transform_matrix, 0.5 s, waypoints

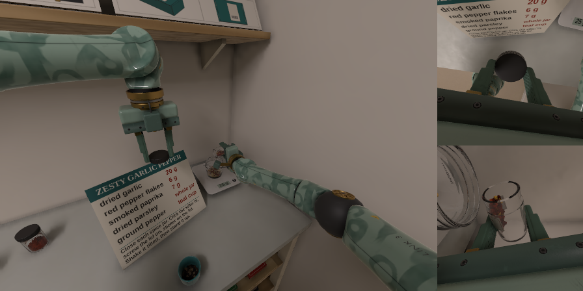R 816 -107 136, 96 27 -8, 4 16 99, 42. L 519 97 305, 0 0 -100, 35 -94 0, 46. Base. Camera 170 -11 509, 87 -10 -48, -12 -99 0
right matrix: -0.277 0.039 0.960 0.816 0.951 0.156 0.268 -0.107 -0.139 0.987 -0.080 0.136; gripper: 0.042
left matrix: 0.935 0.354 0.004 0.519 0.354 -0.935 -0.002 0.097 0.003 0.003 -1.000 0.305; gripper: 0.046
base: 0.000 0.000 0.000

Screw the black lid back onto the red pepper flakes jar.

right matrix: -0.278 -0.022 0.960 0.815 0.899 0.345 0.269 -0.101 -0.337 0.938 -0.077 0.139; gripper: 0.033
left matrix: 0.935 0.354 0.004 0.518 0.354 -0.935 -0.002 0.097 0.003 0.003 -1.000 0.305; gripper: 0.036
